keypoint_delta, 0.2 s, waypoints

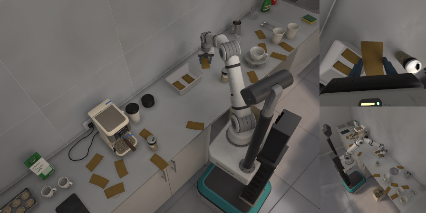R 189 1387 1420, -1 100 0, 100 1 -7, 58. Base. Camera 1534, -8 80 60, 99 11 0

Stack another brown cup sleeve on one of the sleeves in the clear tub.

R449503488512501477488500523 B500500500
